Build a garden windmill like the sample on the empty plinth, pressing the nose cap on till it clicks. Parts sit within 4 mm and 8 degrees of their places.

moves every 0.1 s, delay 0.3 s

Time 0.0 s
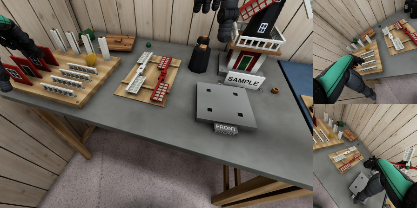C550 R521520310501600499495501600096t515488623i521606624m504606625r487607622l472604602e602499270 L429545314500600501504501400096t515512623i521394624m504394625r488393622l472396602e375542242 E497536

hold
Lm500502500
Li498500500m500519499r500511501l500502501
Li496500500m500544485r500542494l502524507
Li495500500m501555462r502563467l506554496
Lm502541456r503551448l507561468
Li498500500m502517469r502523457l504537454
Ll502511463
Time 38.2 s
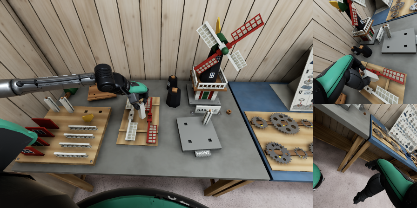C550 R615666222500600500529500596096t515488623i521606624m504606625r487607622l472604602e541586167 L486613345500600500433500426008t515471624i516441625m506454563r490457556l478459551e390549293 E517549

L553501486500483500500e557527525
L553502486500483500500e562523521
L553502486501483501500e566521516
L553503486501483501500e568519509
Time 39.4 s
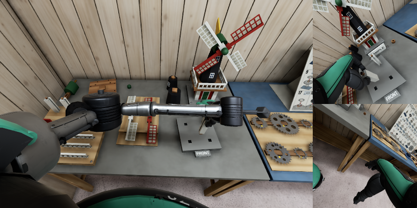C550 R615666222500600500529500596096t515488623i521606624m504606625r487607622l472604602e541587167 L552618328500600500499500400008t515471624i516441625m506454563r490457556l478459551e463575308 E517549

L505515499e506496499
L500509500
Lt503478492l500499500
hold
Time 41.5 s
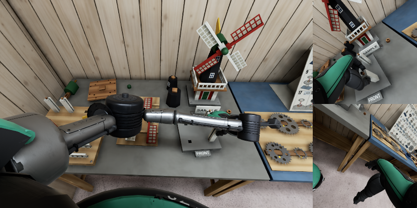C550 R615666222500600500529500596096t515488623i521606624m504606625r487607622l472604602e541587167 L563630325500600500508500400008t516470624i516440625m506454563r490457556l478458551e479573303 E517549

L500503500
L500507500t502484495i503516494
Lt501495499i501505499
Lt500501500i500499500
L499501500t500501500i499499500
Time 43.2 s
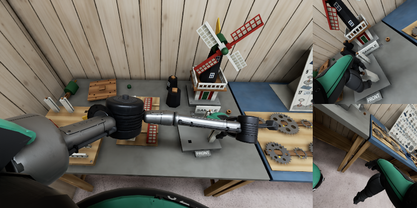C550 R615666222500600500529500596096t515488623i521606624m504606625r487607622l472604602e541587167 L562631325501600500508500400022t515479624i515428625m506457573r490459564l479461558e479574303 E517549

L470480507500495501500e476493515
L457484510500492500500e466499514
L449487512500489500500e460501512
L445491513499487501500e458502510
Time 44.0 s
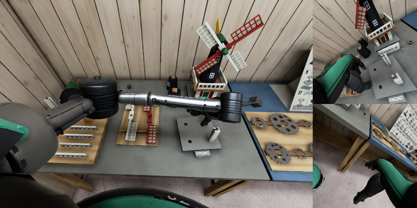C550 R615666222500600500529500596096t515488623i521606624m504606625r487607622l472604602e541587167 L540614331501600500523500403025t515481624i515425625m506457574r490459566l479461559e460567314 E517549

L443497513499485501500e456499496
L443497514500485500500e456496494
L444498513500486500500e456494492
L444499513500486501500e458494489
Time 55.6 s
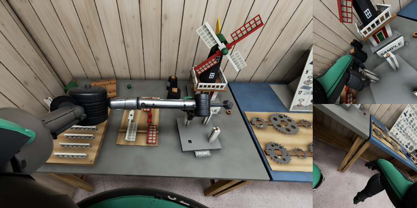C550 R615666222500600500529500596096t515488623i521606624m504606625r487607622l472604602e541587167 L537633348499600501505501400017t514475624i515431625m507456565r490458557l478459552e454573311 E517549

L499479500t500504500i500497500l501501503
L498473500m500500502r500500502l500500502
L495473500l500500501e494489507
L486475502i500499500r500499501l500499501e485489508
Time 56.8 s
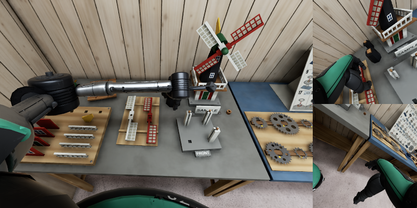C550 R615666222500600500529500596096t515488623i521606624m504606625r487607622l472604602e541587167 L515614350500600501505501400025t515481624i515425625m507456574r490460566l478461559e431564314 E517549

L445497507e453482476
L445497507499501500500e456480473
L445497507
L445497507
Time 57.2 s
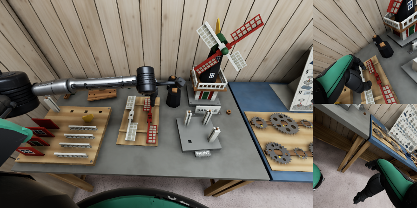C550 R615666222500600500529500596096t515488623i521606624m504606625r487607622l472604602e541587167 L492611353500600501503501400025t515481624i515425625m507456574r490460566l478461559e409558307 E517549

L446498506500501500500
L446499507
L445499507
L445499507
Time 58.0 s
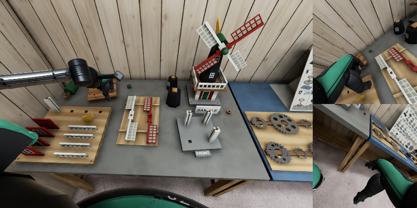C550 R615666222500600500529500596096t515488623i521606624m504606625r487607622l472604602e541587167 L446610359500600501501501400025t515481624i515425625m507456574r490460566l478461559e382539281 E517549

L446502507
L445502507
L445503507e497495488
L445503507500501500500e498498491
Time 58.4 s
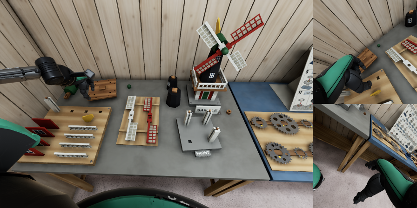C550 R615666222500600500529500596096t515488623i521606624m504606625r487607622l472604602e541587167 L423610362500600501500501400025t515481624i515425625m507456574r490460566l478461559e377531271 E517549

L446504507e499499495
L445506506e500499499
L446506507500501501500
L446508507
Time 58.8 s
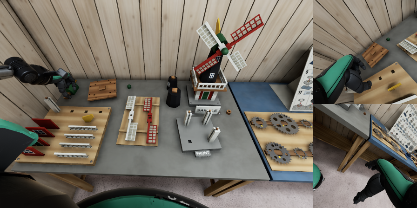C550 R615666222500600500529500596096t515488623i521606624m504606625r487607622l472604602e541587167 L399611365501600502499502400025t515481624i515425625m507456574r490460566l478461559e376528266 E517549

L449511506
L458514505
L468517504
L481520502
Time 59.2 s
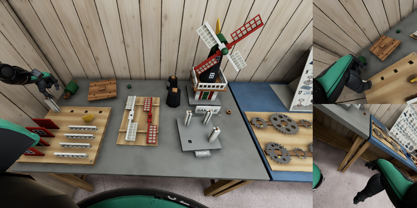C550 R615666222500600500529500596096t515488623i521606624m504606625r487607622l472604602e541587167 L376614368500600501498501400025t515481624i515425625m507456574r490460566l478461559e376529267 E517549

L492522501
L499522500
L500519500
L500512500
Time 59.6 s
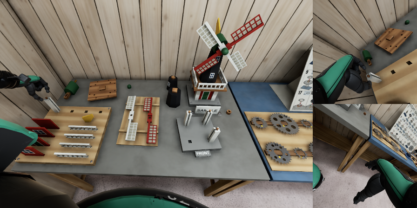C550 R615666222500600500529500596096t515488623i521606624m504606625r487607622l472604602e541587167 L362621369499600501498501400025t515481624i515425625m507456574r490460566l478461559e378534273 E517549

hold
hold
hold
L500503500i500501500
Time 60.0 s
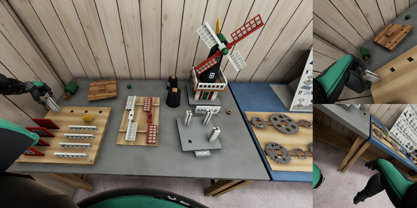C550 R615666222500600500529500596096t515488623i521606624m504606625r487607622l472604602e541587167 L361629369499600501498501400025t515481624i515425625m507456574r490460566l478461559e379538276 E517549

L500507500t500496500i500504500m500500499r500500499
L500506500500501500500t500499500i500501500m499500500r500499500
Lt500496500i500504500r500499500
Li500504500r500500501
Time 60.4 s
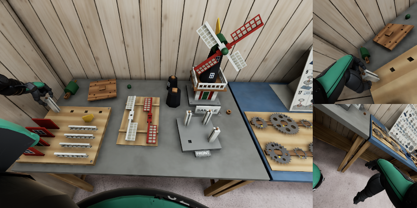C550 R615666222500600500529500596096t515488623i521606624m504606625r487607622l472604602e541587167 L361629369499600501498501400025t515481624i515426625m507456574r490460566l478461559e379538276 E517549

hold
Lt500497500i499504500
Lt500497500i499504500
Li500504500
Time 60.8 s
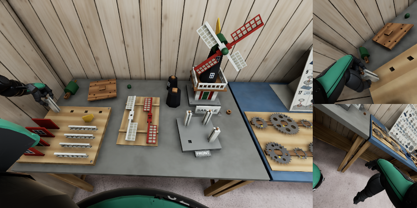C550 R615666222500600500529500596096t515488623i521606624m504606625r487607622l472604602e541587167 L361631369499600501497501400019t515477624i516430625m506456574r490459566l478461559e380539277 E517549

Lt500497500i500505500
Lt500497500i500505500
Lt500497500i500505500
Lt500497500i501505500
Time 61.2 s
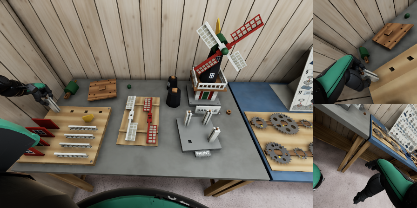C550 R615666222500600500529500596096t515488623i521606624m504606625r487607622l472604602e541587167 L361631369499600501497501400014t515474624i515434625m506456574r490460567l478461559e380539277 E517549

Lt500499500i500503499
Lt500491498i501510497m501500498r500500498l501500499
Lt501483495i502516494m501500497r500500497l501500497
Lt502479493i503519492m500500497
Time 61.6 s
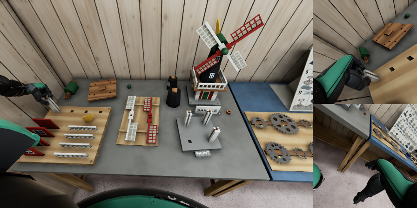C550 R615666222500600500529500596096t515488623i521606624m504606625r487607622l472604602e541587167 L361631369499600502497501400010t515472624i516438626m506456574r490460567l478461559e380539277 E517549

L500498500m500500497r500500497
L500492500t502479493i503520492m500500497r500500497l500500498
L500483500m500500497r500500497l500500498
L500475500m500500497r500500497l500499498
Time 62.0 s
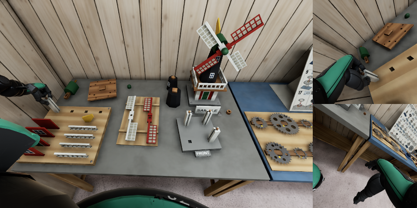C550 R615666222500600500529500596096t515488623i521606624m504606625r487607622l472604602e541587167 L361631369499600501497501400007t515471624i516440625m506456571r490460564l479460557e380539277 E517549

L501470500
L503467499m500500497r500499497l500499498
L507467498
L518471495m500500497r500499498l500499498
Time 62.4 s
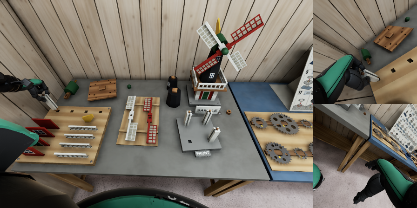C550 R615666222500600500529500596096t515488623i521606624m504606625r487607622l472604602e541587167 L361623369499600502497502400007t515470624i515440625m507456568r490460560l479460554e378536274 E517549

L531477492500499499500
L543482489m500499498r500499498l500499498
L551486487e498487484
L555490486500499500500
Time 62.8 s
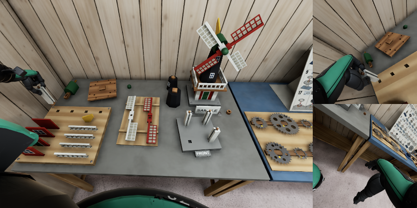C550 R615666222500600500529500596096t515488623i521606624m504606625r487607622l472604602e541587167 L367610368499600502497502400007t515470624i515440625m507456565r490459558l478459552e377530268 E517549

L555493487m500500499r499498499
L555497486
L555497486499499499500
L555498486
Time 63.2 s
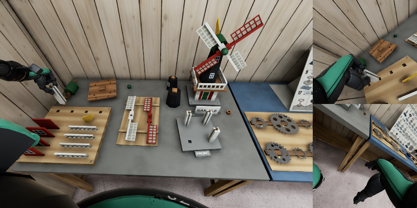C550 R615666222500600500529500596096t515488623i521606624m504606625r487607622l472604602e541587167 L388605362499600502499502400008t515470624i515440625m507455563r490458556l478458551e376524261 E517549

L556498487500499499500
L555500486
L555501486500499500500
L555501486
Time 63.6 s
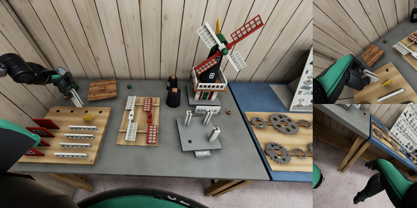C550 R615666222500600500529500596096t515488623i521606624m504606625r487607622l472604602e541587167 L408604357500600501499501400008t515470624i515440625m507455563r490457555l478458550e376523261 E517549

L556502486499499500500
L555503486
L555503486500499500500
L555503486
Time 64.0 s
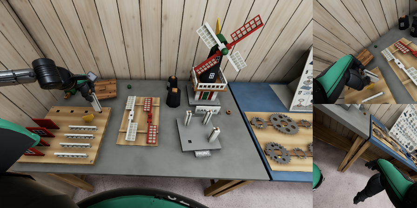C550 R615666222500600500529500596096t515488623i521606624m504606625r487607622l472604602e541587167 L435605350500600502501502400008t515470624i515440625m507455563r490457555l478458550e377528267 E517549

L555504486
L555505486499499500500
L555505486e534534540
L555505486500499500500e540533538
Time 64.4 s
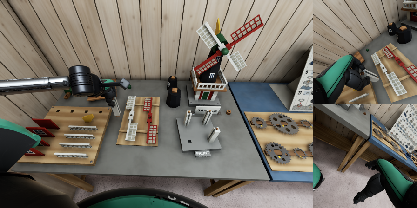C550 R615666222500600500529500596096t515488623i521606624m504606625r487607622l472604602e541587167 L458606344500600501502501400008t515470624i516440625m507455563r490457555l478458550e381539281 E517549

L555505486e545531535
L555507485e549529531
L555507486500499500500e553527527
L555508486e555525521
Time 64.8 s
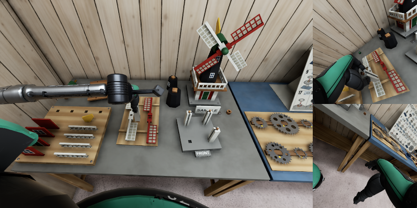C550 R615666222500600500529500596096t515488623i521606624m504606625r487607622l472604602e541587167 L479608339500600501503501400008t515470624i516440625m507455563r490457555l478458550e395553297 E517549

L555508486e556522516
L554510486500499500500e556519511
L554511486e556516507
L553513486t503480493e555514502
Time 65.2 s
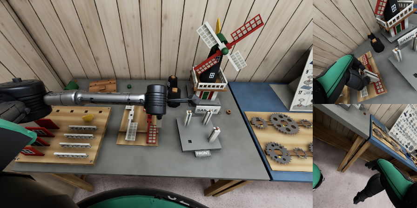C550 R615666222500600500529500596096t515488623i521606624m504606625r487607622l472604602e541587167 L502611333500600500505500400008t515470624i516440625m507455563r490457555l478458550e417565309 E517549

L550515486e551512497
L541517488500499499500e542510494
L531518492
L517519496
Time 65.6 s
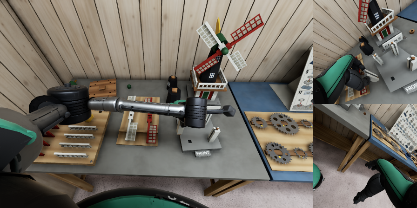C550 R615666222500600500529500596096t515488623i521606624m504606625r487607622l472604602e541586167 L528617327499600500506500400008t515470624i516440625m507455563r490457555l478458550e441572312 E517549

L507517498
L501510500
L499504500
hold
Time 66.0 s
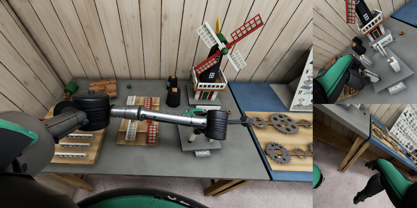C550 R615666222500600500529500596096t515488623i521606624m504606625r487607622l472604602e541587167 L539624324500600500507500400007t516470624i515440625m507455563r490457555l478458550e455576309 E517549

hold
hold
hold
L500501501
L500502501501500500500
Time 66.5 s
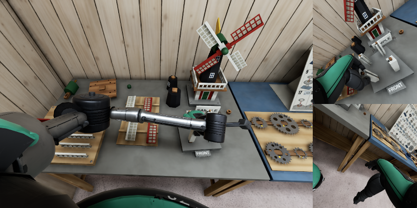C550 R615666222500600500529500596096t515488623i521606624m504606625r487607622l472604602e541587167 L539627323500600500506500400007t516470624i515440625m507455563r490457555l478458550e455577308 E517549

L500503501
L500503500
L500503500
L500503500
L500505500
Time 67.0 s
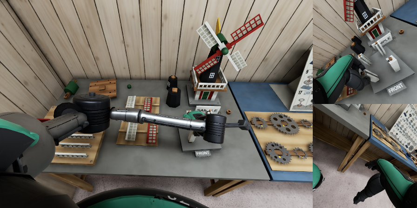C550 R615666222500600500529500596096t515488623i521606624m504606625r487607622l472604602e541587167 L539628324500600501506501400007t516470624i516440625m507455563r490457555l478458550e455577308 E517549

L500506500
L499504500
hold
L500500500
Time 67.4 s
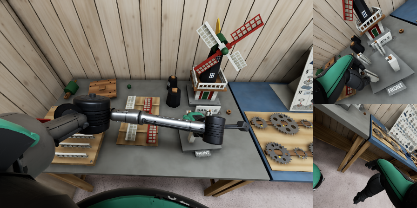C550 R615666222500600500529500596096t515488623i521606624m504606625r487607622l472604602e541587167 L539630324500600501506501400007t516470624i516440625m507455563r490457555l478458550e455578308 E517549

L500500500
hold
hold
hold
L499500499
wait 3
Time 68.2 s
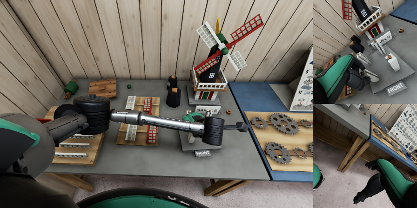C550 R615666222500600500529500596096t515488623i521606624m504606625r487607622l472604602e541587167 L539630324500600501506501400007t516470624i516440625m507455563r490457555l478458550e455578307 E517549

L500503500
L500507500t501485496i503515495
Lt500495499i501505499
Lt500501500i500499500
Lt500501500
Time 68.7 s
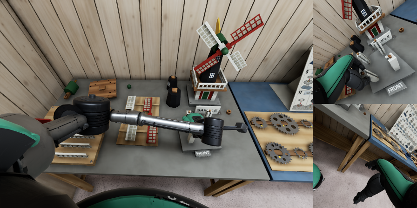C550 R615666222500600500529500596096t515488623i521606624m504606625r487607622l472604602e541587167 L539631324500600501506501400007t516470624i516440625m507455563r490457555l478458550e455578307 E517549

Lt500502500i499499500
Lt500502500i499498500
Lt500505500i500493500m500500502r500501501l500501501
Lt500506500i500491499r500501502l501503503
Lt500504500i500494500m500501507r500501505l500501504
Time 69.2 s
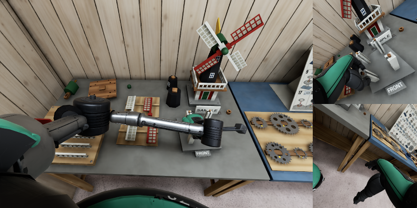C550 R615666222500600500529500596096t515488623i521606624m504606625r487607622l472604602e541587167 L539632324500600501506501400011t516472624i515438625m507455563r490457555l478458550e455579307 E517549

Li500497500m500500506r500503505l501501506
L500498500t500502500i500498500m500500506r500502506l501501505
L500489500i500498500m499501505r500501505l500500503
L500479500l500500502e500492506
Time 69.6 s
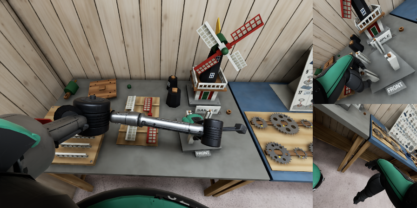C550 R615666222500600500529500596096t515488623i521606624m504606625r487607622l472604602e541587167 L539632324500600501506501400020t515478624i515430625m507455566r490458558l478460553e455579307 E517549

L500475500m500500502r500500502l500500502e501490507
L500477501m500500501
L500486500r500500501
hold
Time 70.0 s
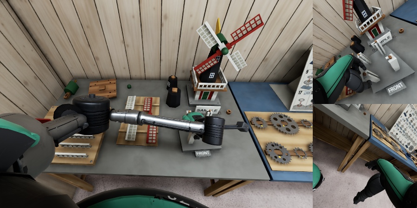C550 R615666222500600500529500596096t515488623i521606624m504606625r487607622l472604602e541587167 L539628323500600501506501400022t515479624i515427625m506457573r490460565l478460558e455577308 E517549

hold
hold
Lt500501501i500498501m500500501
Lt500508502i501490502m500499512
